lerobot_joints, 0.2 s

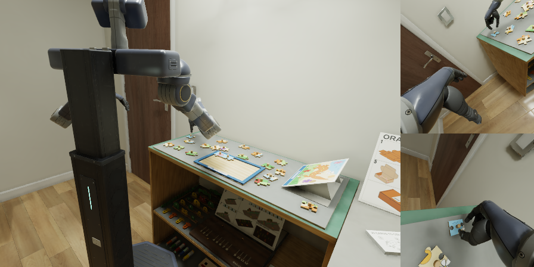R joints 11 52 -54 65 35 -61 9, 628 -9 70, 2 1 -100, 87 50 2, 12, tips 15 28 125, 16 66 126, 6 44 74, -10 40 66, -21 39 59. L joints -88 -54 123 103 77 -91 -29, 402 410 192, 3 -2 -100, -91 42 -4, 96, tips 15 12 123, 21 -106 124, 4 -106 125, -13 -107 122, -28 -104 102. Torso joints 635. Base. Camera -618 -635 518, 86 39 -32, 42 -91 4
{"right_j1.pos": 10.9, "right_j2.pos": 52.4, "right_j3.pos": -54.5, "right_j4.pos": 65.0, "right_j5.pos": 35.0, "right_j6.pos": -61.1, "right_j7.pos": 8.7, "right_grip.pos": 13, "right_thumb_x.pos": 15.4, "right_thumb_y.pos": 27.9, "right_thumb_z.pos": 124.6, "right_index_x.pos": 15.6, "right_index_y.pos": 66.2, "right_index_z.pos": 125.7, "right_middle_x.pos": 6.4, "right_middle_y.pos": 43.7, "right_middle_z.pos": 73.8, "right_ring_x.pos": -9.9, "right_ring_y.pos": 40.0, "right_ring_z.pos": 66.2, "right_little_x.pos": -21.3, "right_little_y.pos": 39.0, "right_little_z.pos": 59.4, "left_j1.pos": -87.9, "left_j2.pos": -53.6, "left_j3.pos": 122.8, "left_j4.pos": 103.4, "left_j5.pos": 76.6, "left_j6.pos": -90.6, "left_j7.pos": -28.9, "left_grip.pos": 100, "left_thumb_x.pos": 15.0, "left_thumb_y.pos": 12.0, "left_thumb_z.pos": 123.1, "left_index_x.pos": 21.1, "left_index_y.pos": -105.7, "left_index_z.pos": 124.2, "left_middle_x.pos": 4.0, "left_middle_y.pos": -106.2, "left_middle_z.pos": 125.3, "left_ring_x.pos": -12.5, "left_ring_y.pos": -106.9, "left_ring_z.pos": 121.5, "left_little_x.pos": -28.2, "left_little_y.pos": -104.4, "left_little_z.pos": 102.2, "t1.pos": 635.2, "forward.pos": 0.0, "left.pos": 0.0, "turn_left.pos": 0.0}

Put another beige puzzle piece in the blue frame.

{"right_j1.pos": 9.4, "right_j2.pos": 52.4, "right_j3.pos": -54.0, "right_j4.pos": 60.7, "right_j5.pos": 37.6, "right_j6.pos": -57.0, "right_j7.pos": 4.3, "right_grip.pos": 13, "right_thumb_x.pos": 15.2, "right_thumb_y.pos": 28.4, "right_thumb_z.pos": 124.9, "right_index_x.pos": 15.4, "right_index_y.pos": 66.2, "right_index_z.pos": 125.7, "right_middle_x.pos": 6.3, "right_middle_y.pos": 43.8, "right_middle_z.pos": 73.6, "right_ring_x.pos": -9.9, "right_ring_y.pos": 40.4, "right_ring_z.pos": 65.9, "right_little_x.pos": -21.0, "right_little_y.pos": 39.0, "right_little_z.pos": 59.5, "left_j1.pos": -87.9, "left_j2.pos": -53.6, "left_j3.pos": 122.8, "left_j4.pos": 103.5, "left_j5.pos": 76.6, "left_j6.pos": -90.7, "left_j7.pos": -28.9, "left_grip.pos": 100, "left_thumb_x.pos": 15.0, "left_thumb_y.pos": 12.0, "left_thumb_z.pos": 123.1, "left_index_x.pos": 21.1, "left_index_y.pos": -105.7, "left_index_z.pos": 124.2, "left_middle_x.pos": 4.0, "left_middle_y.pos": -106.2, "left_middle_z.pos": 125.3, "left_ring_x.pos": -12.5, "left_ring_y.pos": -106.9, "left_ring_z.pos": 121.5, "left_little_x.pos": -28.2, "left_little_y.pos": -104.4, "left_little_z.pos": 102.2, "t1.pos": 635.2, "forward.pos": -0.1, "left.pos": 0.0, "turn_left.pos": 0.0}
